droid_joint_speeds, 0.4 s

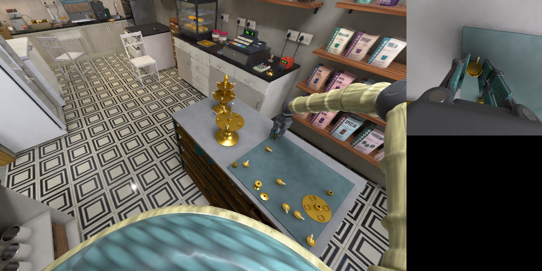R joints 104 11 28 65 138 49 69, 924 -148 904, 0 0 -100, -66 -75 0, 30. Torso joints 795. Base. Camera 124 30 1642, 62 26 -74, 39 -92 0

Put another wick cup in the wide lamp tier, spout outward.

[0.20, -0.09, 0.02, 0.12, 0.07, 0.08, 0.05, 0.78, -0.003, 0.000, 0.000, 0.000]
